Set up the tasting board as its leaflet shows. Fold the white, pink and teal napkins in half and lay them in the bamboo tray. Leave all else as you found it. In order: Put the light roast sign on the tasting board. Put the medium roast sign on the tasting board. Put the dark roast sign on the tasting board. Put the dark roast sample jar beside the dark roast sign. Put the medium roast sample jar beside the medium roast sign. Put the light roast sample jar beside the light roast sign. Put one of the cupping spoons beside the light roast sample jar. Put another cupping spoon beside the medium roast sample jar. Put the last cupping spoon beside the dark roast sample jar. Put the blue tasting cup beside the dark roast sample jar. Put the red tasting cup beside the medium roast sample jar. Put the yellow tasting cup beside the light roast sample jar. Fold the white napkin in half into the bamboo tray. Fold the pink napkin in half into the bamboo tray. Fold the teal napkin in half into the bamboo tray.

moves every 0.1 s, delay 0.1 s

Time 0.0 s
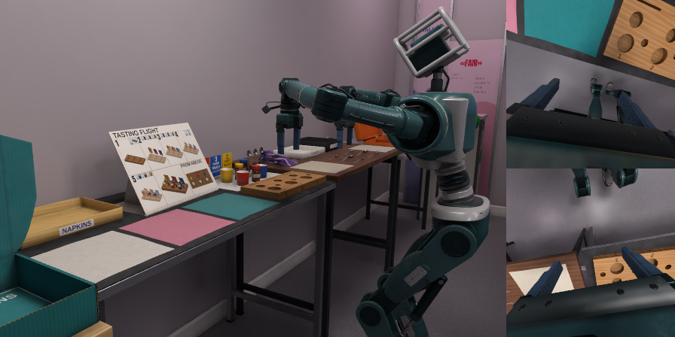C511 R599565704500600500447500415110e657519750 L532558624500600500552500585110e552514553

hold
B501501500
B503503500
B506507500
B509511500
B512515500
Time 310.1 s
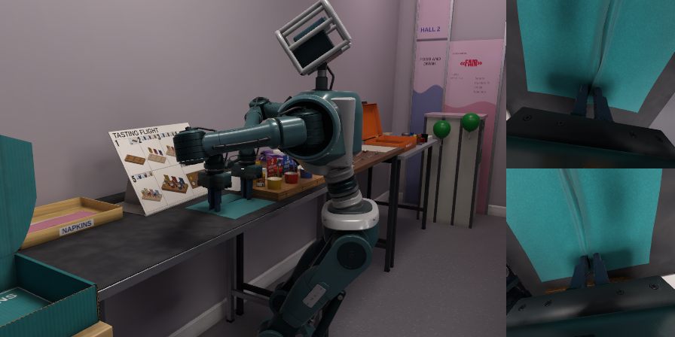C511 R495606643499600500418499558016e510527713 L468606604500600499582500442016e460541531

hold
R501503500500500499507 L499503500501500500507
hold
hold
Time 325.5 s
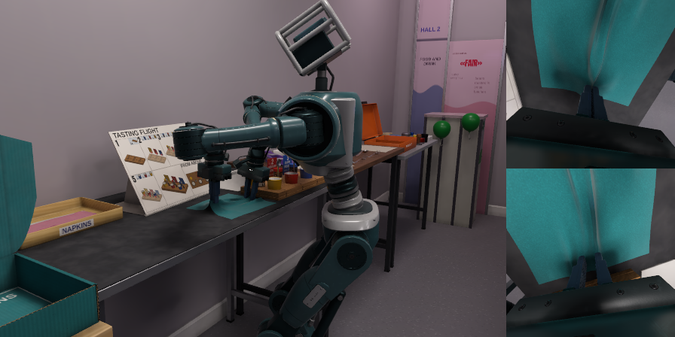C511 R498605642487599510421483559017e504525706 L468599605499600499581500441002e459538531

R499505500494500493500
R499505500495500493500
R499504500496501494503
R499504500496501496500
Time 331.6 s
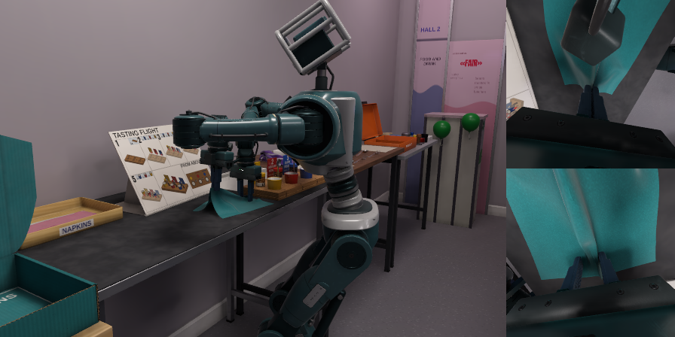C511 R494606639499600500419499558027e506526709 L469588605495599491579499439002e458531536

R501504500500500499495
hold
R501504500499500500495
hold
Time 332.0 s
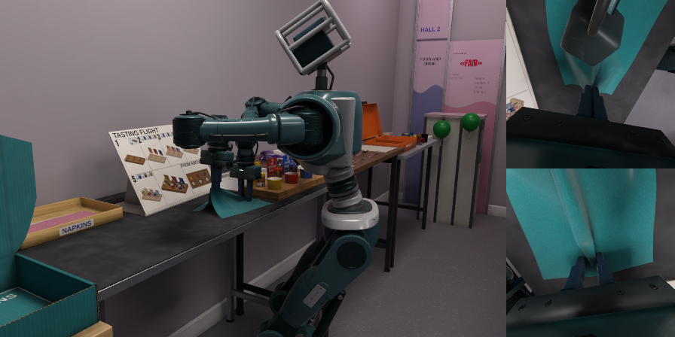C511 R494606639499600500419499558018e506526709 L469588605495599491579499439002e458531536

R502504500500500499500
hold
hold
hold
R502504500500500499495
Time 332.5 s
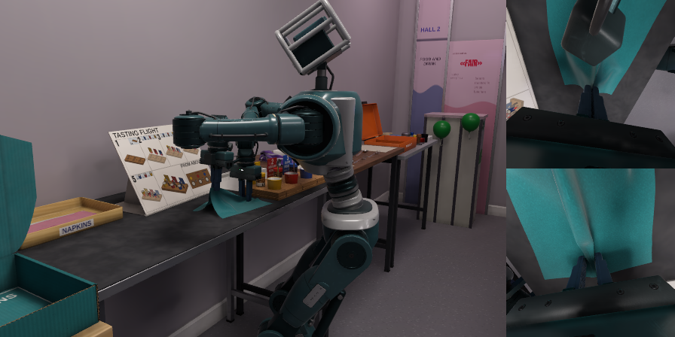C511 R494606639499600500418499558018e506526709 L469588605495599491579499439002e458531536

hold
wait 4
R500500500500500500500
hold
hold
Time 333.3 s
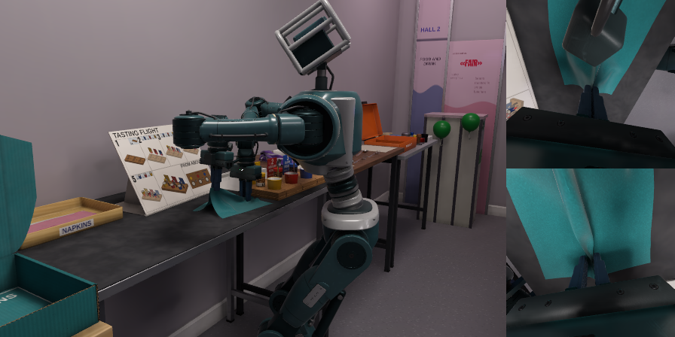C511 R494606639499600500418499558013e506526709 L469588605495599491579499439002e458531536

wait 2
R500501500
R500502500500500500493
R500502500500500500493
R500502500500500500493
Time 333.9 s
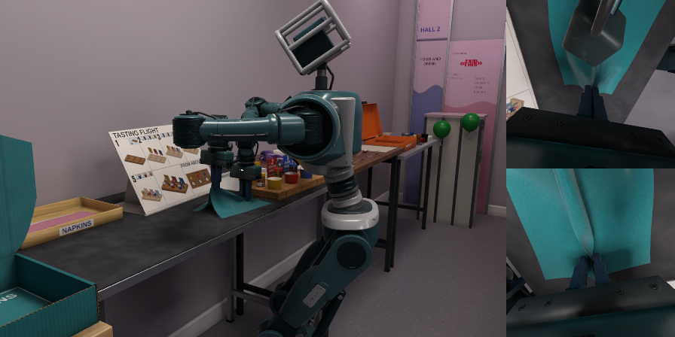C511 R494606639499600500418499558009e506526709 L469588605495599491579499439002e458531536

hold
R501502500500500500495
hold
hold
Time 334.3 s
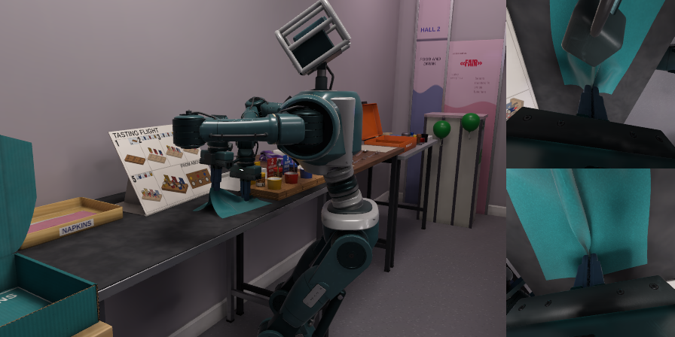C511 R494606639499600500418499558002e506526709 L469588605495599491579499439002e458531536

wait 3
R501500500 L500499500
R501498500 L500498500
R500493500 L500495500
R500489500 L500493499501499500500
R500486500 L499490499
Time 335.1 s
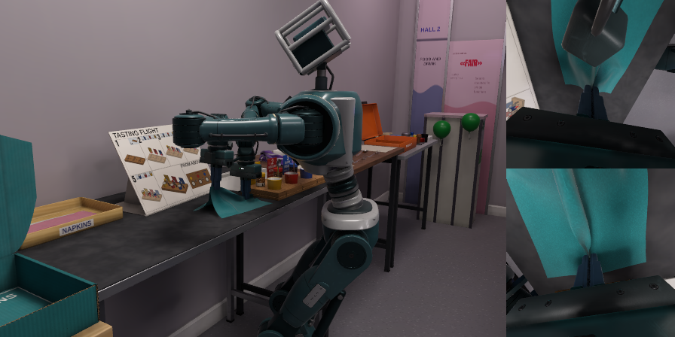C511 R494604639499600500418499558002e507526709 L469587605495600492579499439002e458530536

R500483501500500499500 L499489499501500499500
R499481501 L500488499501500499500
R499481500 L500488499501499499500
R500481500 L500488499501499499500
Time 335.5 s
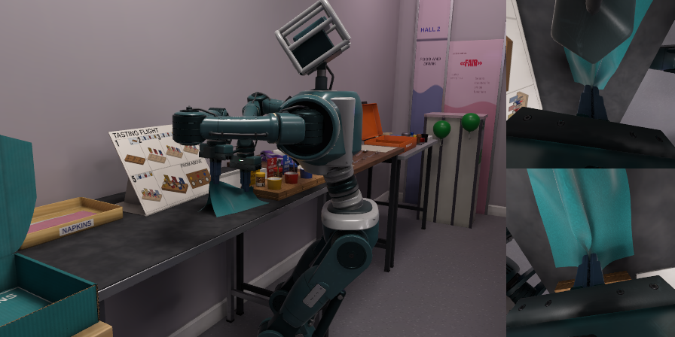C511 R494596639500600500418500558002e508522710 L469582604496600493580499439002e458528534

R500481501 L499488499501499499500
R499481501500499500500 L499488499501499499500
R500481500 L499488499
R500481500e504487501 L500488498501499500500
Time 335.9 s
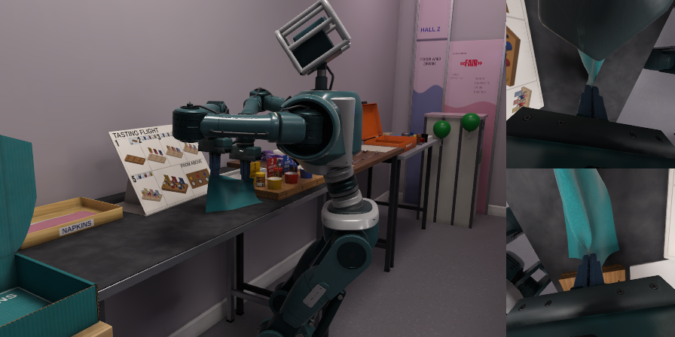C511 R494587639500600500418500557002e510517711 L468576604497600495580499441002e459526533

R500481501e505486501 L500488499502499499500
R499480501 L499487499
R499481500500500499500 L499488499501499499500
R500482500 L500488499
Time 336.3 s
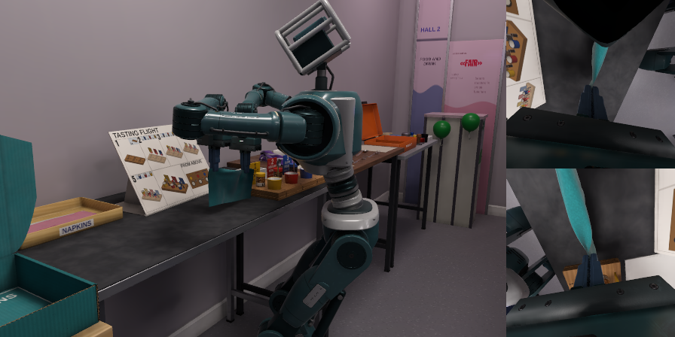C511 R494579639500600500418500557002e512512711 L468571603499600497581499441002e459524531

R500481500 L500488499501499500500
R500481501 L499488499502499500500
R499482501 L499489499
R499485500 L500490499501500499500
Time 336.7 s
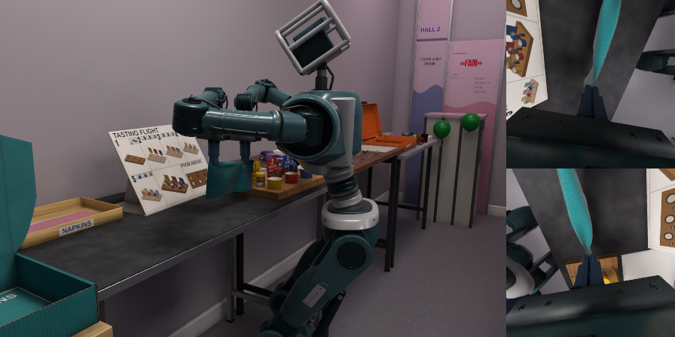C511 R494570640500600500418500557002e514508712 L468566603499600499582500443002e459522530

R500488500 L500492499
R500492500 L499495499
R500495501 L500497500500499500500
hold
